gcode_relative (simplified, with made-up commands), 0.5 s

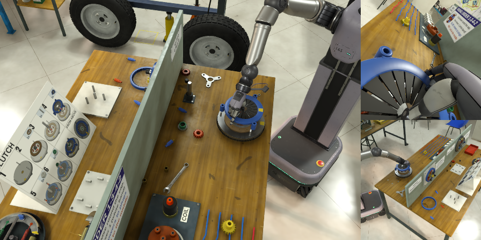R 612 -186 107, 7 11 -99, 99 10 8, 61, tips 13 -11 103, 13 89 104, 5 37 66, -8 34 55. Base. Camera 1463 282 1244, -46 -43 -78, -69 73 0

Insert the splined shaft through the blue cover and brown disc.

G91 G1 X0.7 Y0.5 Z18.8 A0.0 B0.0 C0.0 S60.8
M100 (middle) 0.1 -0.7 -4.1
